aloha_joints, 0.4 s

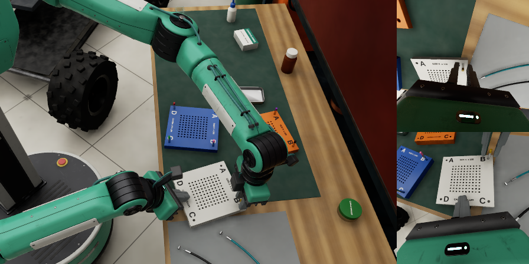R joints 57 7 -71 76 -118 52 -11, 648 168 893, 22 63 -74, 94 -34 0, 0. L joints 73 23 -75 47 78 -87 -108, 769 248 903, -6 -7 -100, 76 -65 0, 20. Torso joints 689. Camera 926 -186 1756, -35 50 -80, 79 62 4
[1.277, 0.402, -1.300, 0.826, 1.361, -1.524, -1.891, 0.18, 0.994, 0.128, -1.243, 1.322, -2.056, 0.910, -0.190, 0.00, 0.689]

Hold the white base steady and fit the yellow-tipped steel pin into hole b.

[1.276, 0.396, -1.300, 0.817, 1.361, -1.522, -1.894, 0.00, 0.992, 0.122, -1.248, 1.310, -2.055, 0.911, -0.194, 0.00, 0.689]
